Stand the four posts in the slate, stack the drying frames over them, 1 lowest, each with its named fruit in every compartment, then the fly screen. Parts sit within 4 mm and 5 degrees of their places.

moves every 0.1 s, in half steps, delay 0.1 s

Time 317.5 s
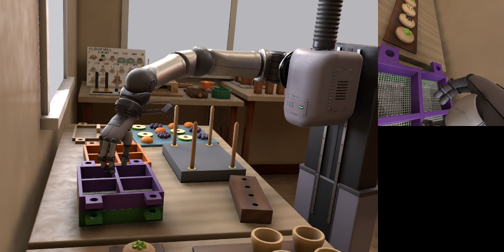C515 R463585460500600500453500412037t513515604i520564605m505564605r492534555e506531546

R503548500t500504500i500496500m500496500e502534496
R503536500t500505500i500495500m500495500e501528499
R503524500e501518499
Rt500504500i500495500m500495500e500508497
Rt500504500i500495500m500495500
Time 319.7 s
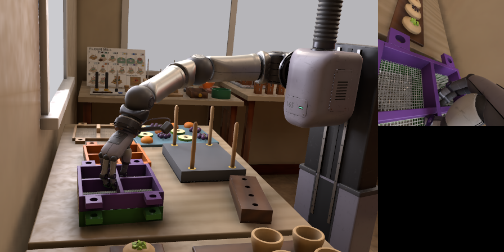C515 R462593460500600500453500412019t513523604i520554605m505555605r492534549e507536546

R503462500
R503462500
R503466500t501508498r500501499
R503478500t501509498i500496499m499495498
Rt501510497
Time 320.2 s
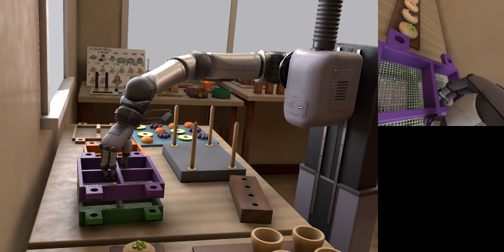C515 R463587460500600500453500412019t513523604i520554605m505555605r492535547e506532547

Rt501511497i500495499
hold
hold
Rr500501500 B499499497
B494496487
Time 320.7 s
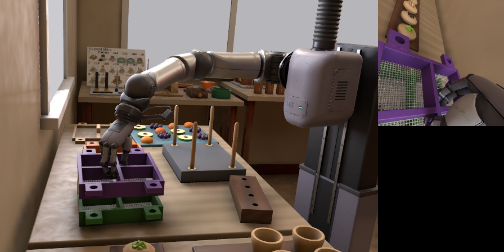C515 R463586460500600500453500412018t513523604i520554606m505555605r492536547e506532547

B488491472
B481486456
B476482444
B471480434
B469478427
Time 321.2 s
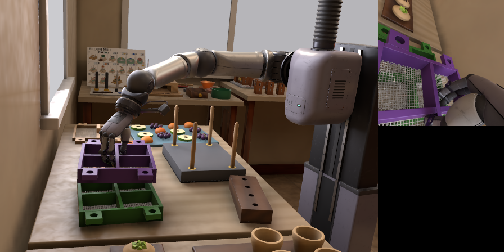C515 R457586490500600500441500419018t513523604i520554606m505555605r492537547e514532574

B467477423
B467477423
B468478426
B471480432
B475482441
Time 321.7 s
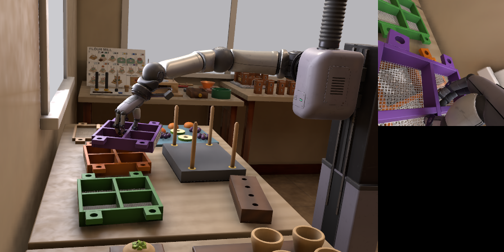C515 R460586554500600500420500440018t513523604i520554606m505554605r492537547e535532614

B480486453
B486490467
B493495482
hold
hold
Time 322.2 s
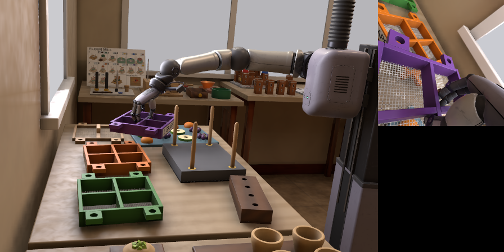C515 R465586576500600500414500448018t513523604i520554606m505554605r492537547e546532628

hold
hold
hold
hold
hold
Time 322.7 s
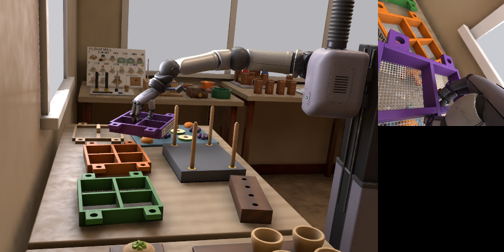C515 R465586575500600500415500448018t513523604i520554606m505555605r492537547e546532628

R501496499t500510497
R503486497
R506472497
R510442493500498500500
R513414491500496500500
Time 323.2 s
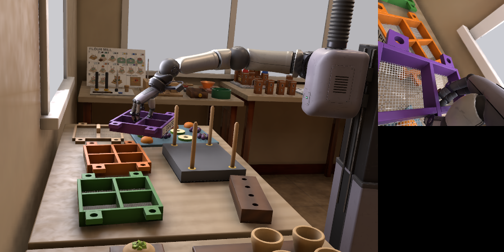C515 R465584575500600500415500448018t513523604i520554606m505554605r492537547e546530629

R516384485
R522368482500494500500e507444505
R531366474500492500500
R542378466500488500500
R560408450500482500500
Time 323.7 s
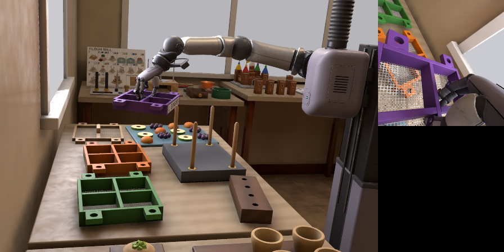C515 R469561572500600500417500445018t513523604i520554606m505554605r492537547e548518630

R581438434500476500500
R598466420500470500500
R608484411500468500500e507484507
R614494408500466500500e504488502
R614498406500466500500e502492493
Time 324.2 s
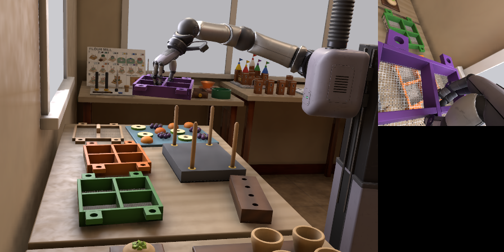C515 R488551556500600500430500429018t513523604i520554606m505555605r492537547e550512632

R613500407500466500500e499490484
R611504408500468500500e497494479
R600518419500472497500
R585532433500476497500
R558538454499482499500
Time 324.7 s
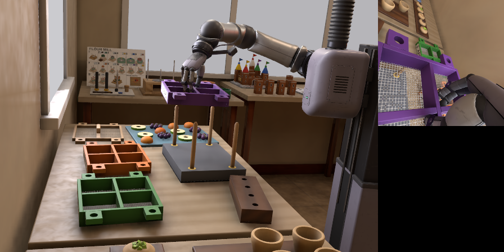C515 R509553539500600500447500415018t513523604i520554606m505555605r492537547e549511628

R535534473
R516520488
hold
hold
hold
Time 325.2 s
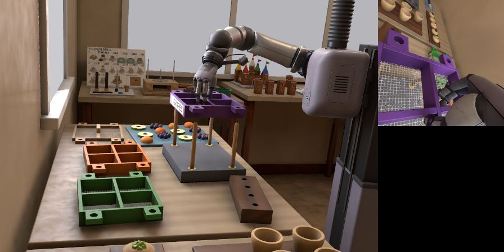C515 R513558535500600499451500413018t513523604i520554606m505555605r492537547e549513627

R501502499
R500508500
R501518501499500499500
R503526500497500500500
R503532500496500498500
R503534500
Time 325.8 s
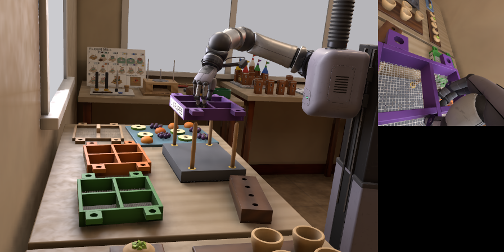C515 R513561535501600498451499413018t513523604i520554606m505555605r492537547e548514627

R501530499
R501526499e496518501
R501518499
R503512500
hold
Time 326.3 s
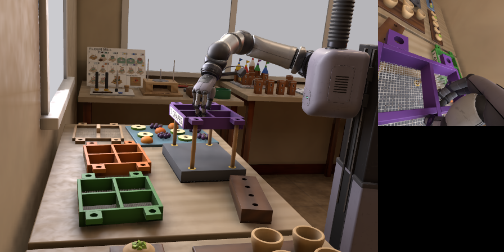C515 R513567535501600497451498413018t513523604i520554606m505555605r492537547e548517627

R503502500
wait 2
R501498499
hold
R501502499
R501510499
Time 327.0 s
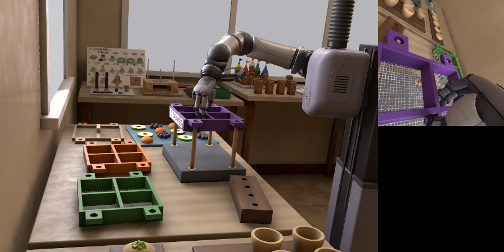C515 R513568535501600497451498413018t513523604i520554606m505555605r492537547e548518627

R501526499
R501544499
R501560499
R503570497e494534497
R503576497t502510498i499495498e494538497
